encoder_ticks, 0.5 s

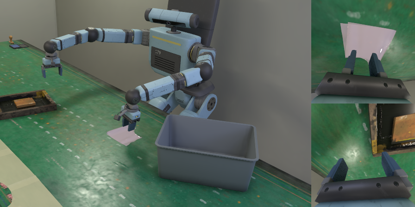R joints 96 23 -98 47 98 -89 -56, 816 -286 160, 0 0 -100, 98 -18 0, 90. L joints 96 40 -112 61 113 -74 17, 757 408 71, 0 -18 -98, 2 -98 18, 36. Torso joints 232. Camera 1737 1651 896, -62 -67 -40, -74 67 5
3138,2310,932,2587,3162,1032,1415,90,3145,2508,774,2746,3335,1207,2239,36,232

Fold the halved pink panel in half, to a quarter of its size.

3139,2310,932,2587,3162,1031,1415,90,3175,2419,722,2825,3255,1217,2420,36,231
